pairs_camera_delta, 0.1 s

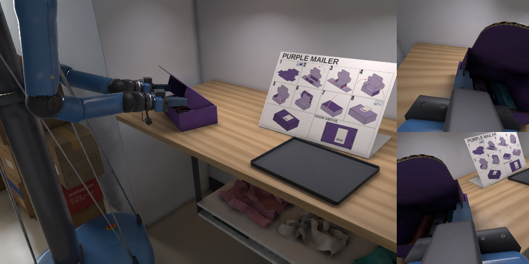R -58 -119 1295, 94 -4 34, 33 41 -85, 2. L -135 -197 1477, 92 -6 40, 39 33 -86, 2. Base. Camera 559, -9 -90 -43

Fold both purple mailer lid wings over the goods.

R: position x=-3 y=+6 z=+3 rotation rx=+0.7 ry=+0.5 rz=-2.0 grip=-2 | L: position x=-2 y=+6 z=+1 rotation rx=+0.7 ry=+1.2 rz=-1.8 grip=-2 | base forward=+0 left=+0 turn_left=+0.0
